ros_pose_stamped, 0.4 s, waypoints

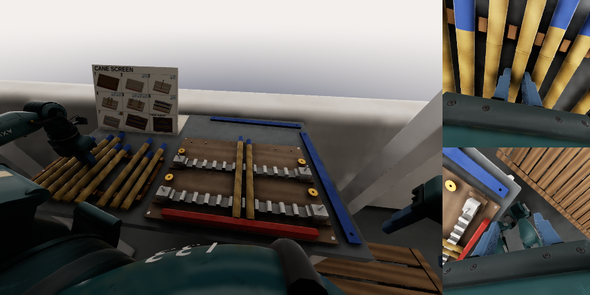R 304 -251 138, 0 1 -100, -41 -91 -1, 61. L 267 618 16, 0 0 -100, 25 -97 0, 20. Base. Head 22 42. Camera 107 31 426, 69 28 -67, 37 -93 0
right_pose: {position: {x: 0.3044, y: -0.2506, z: 0.1375}, orientation: {x: -0.977, y: 0.212, z: 0.001, w: 0.006}}
right_gripper: {position: 0.0614}
left_pose: {position: {x: 0.2673, y: 0.6181, z: 0.0159}, orientation: {x: -0.992, y: -0.125, z: 0.001, w: 0.002}}
left_gripper: {position: 0.0202}
base: {forward: 0.0000, left: 0.0000, turn_left: 0.000}
head: {pan: 0.382, tilt: 0.732}

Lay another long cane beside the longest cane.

right_pose: {position: {x: 0.3042, y: -0.2507, z: 0.1376}, orientation: {x: -0.977, y: 0.212, z: 0.001, w: 0.006}}
left_pose: {position: {x: 0.2673, y: 0.6181, z: 0.0299}, orientation: {x: -0.992, y: -0.126, z: 0.001, w: 0.002}}
left_gripper: {position: 0.0000}
base: {forward: 0.0000, left: 0.0001, turn_left: 0.000}
